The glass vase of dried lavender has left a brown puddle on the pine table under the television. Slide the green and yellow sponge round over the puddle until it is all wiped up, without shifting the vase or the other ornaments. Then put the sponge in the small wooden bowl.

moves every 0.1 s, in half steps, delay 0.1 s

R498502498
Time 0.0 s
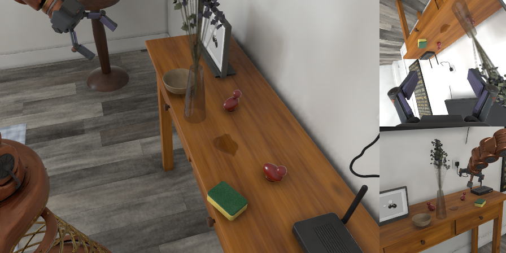C543 R446614448577562483542472586096e353551420

R505506493508506501500
R517516483518516501500
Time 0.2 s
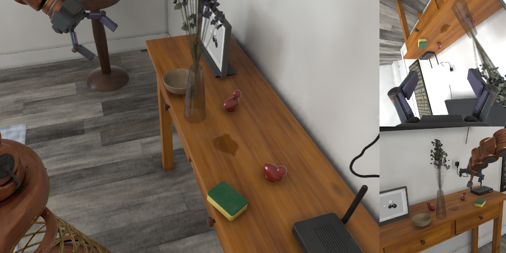C543 R446614448577562483542471586096e353551420

R534528472531526501500
R544538462542536499500
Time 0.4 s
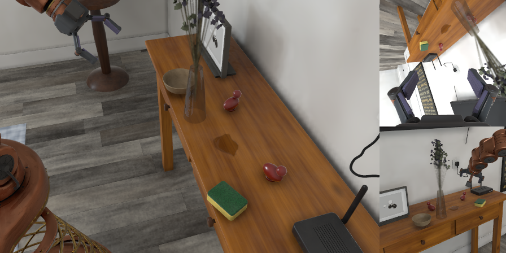C543 R449616446575564483549464580096e355551420

R551544455549544500500
R556546452553548501500
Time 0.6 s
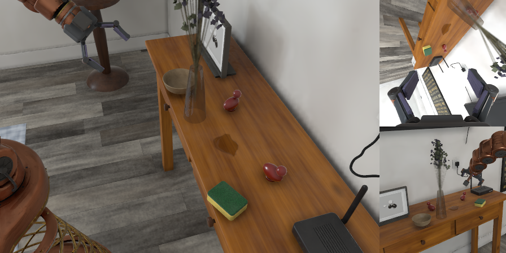C543 R453619443573566483556456570096e358552422

R558548449553552501500
R558550447551554501500
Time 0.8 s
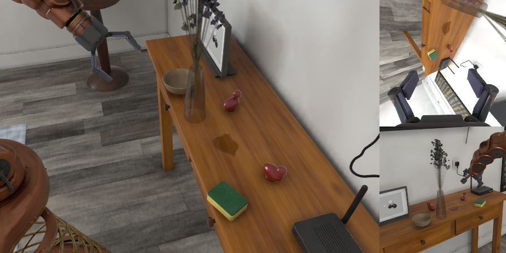C543 R461625438569571483569443543096e364553423

R560550451551554499500
R560550449549556500500
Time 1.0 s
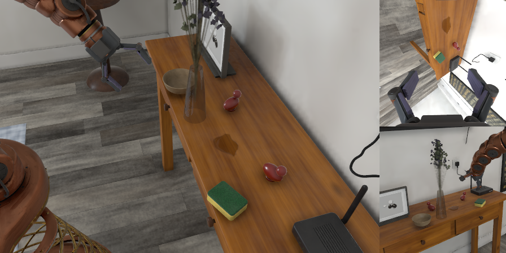C543 R467630433565574483576438518096e372553425

R560550449547558500500
R560550449547558500500
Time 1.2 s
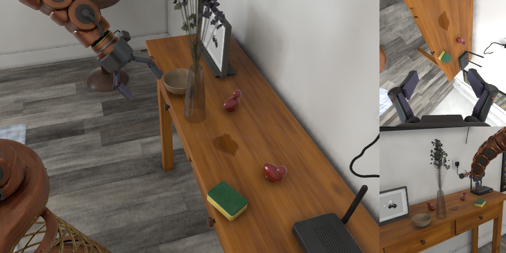C543 R474635428561577483577437491096e381553426

R560550449545558500500
R560550447543560501500
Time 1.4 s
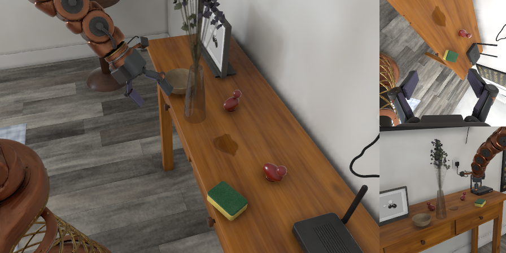C543 R480640423557580483573441464096e391554426

R560552447541562501500
R558550449540564499500
